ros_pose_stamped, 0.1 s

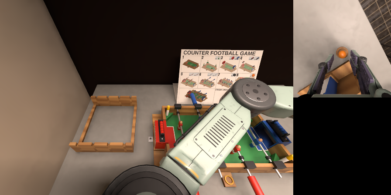R 357 -612 50, 0 0 -100, -81 59 0, 48. Base. Head 0 46. Camera 236 0 548, 69 0 -72, 0 -100 0
pose: {position: {x: 0.3569, y: -0.6120, z: 0.0504}, orientation: {x: 0.454, y: -0.891, z: -0.001, w: 0.001}}
gripper: {position: 0.0477}
base: {forward: 0.0000, left: 0.0000, turn_left: 0.000}
head: {pan: -0.001, tilt: 0.804}

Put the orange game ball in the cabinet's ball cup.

pose: {position: {x: 0.3564, y: -0.6120, z: 0.0280}, orientation: {x: 0.454, y: -0.891, z: -0.001, w: 0.001}}
gripper: {position: 0.0418}
base: {forward: 0.0000, left: -0.0002, turn_left: 0.000}
head: {pan: 0.000, tilt: 0.802}
